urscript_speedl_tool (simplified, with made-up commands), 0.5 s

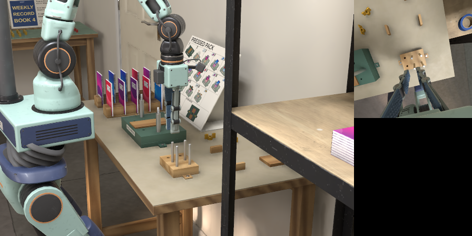R -14 520 1500, 0 100 1, 38 1 -93, 24. Camera 662, 0 32 95, 100 0 0

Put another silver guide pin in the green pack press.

speedl(in_tool([-0.005, 0.011, 0.102, -0.01, 0.00, 0.00]), a=5)
rq_move(211)
